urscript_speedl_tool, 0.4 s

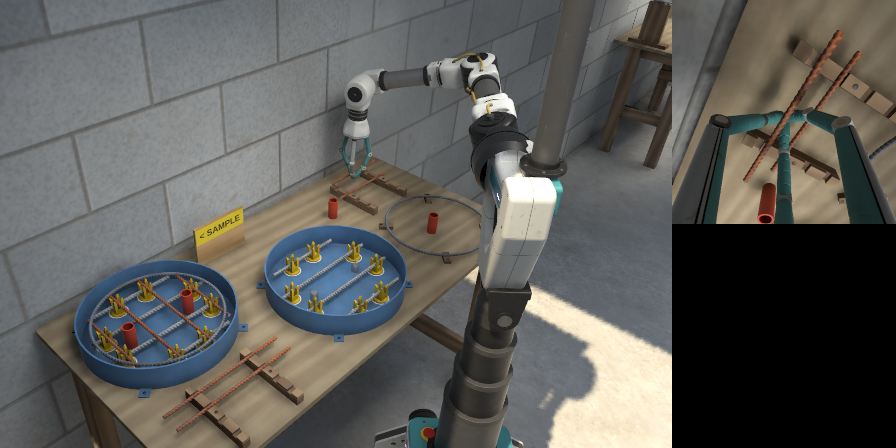R 93 1023 1739, -1 100 0, 75 0 -66, 0, tips 0 -5 199, 4 3 200, -4 3 200. Base. Camera 1073, 2 57 82, 100 -4 0

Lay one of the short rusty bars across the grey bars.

speedl(in_tool([-0.122, 0.114, -0.070, 0.05, 0.00, -0.62]), a=5)
rq_move(233)
set_thumb([0.000, 0.000, 0.000])
set_index([0.000, 0.000, 0.000])
set_middle([0.000, 0.000, 0.000])
set_base([0.000, 0.000, 0.000])
